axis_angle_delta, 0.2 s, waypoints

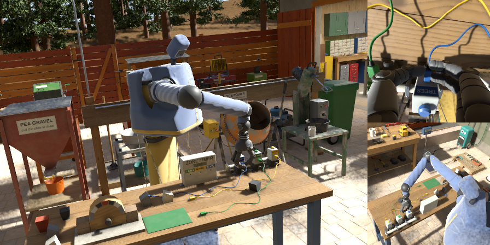R 622 -191 70, -6 4 -100, -61 -79 1, 7, tips 0 -18 158, 15 9 159, -15 14 160. Base. Camera 1324 -1892 852, -53 81 -25, 85 52 -9

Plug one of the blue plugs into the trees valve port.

position: -0.9 0.7 0.0; rotation: 0.23 0.22 0.95 0.5; gripper: 0.0; thumb: 0.0 2.0 -1.3; index: 0.0 -1.6 -1.0; middle: 0.0 -1.7 -1.0
base: 0.0 0.0 0.0
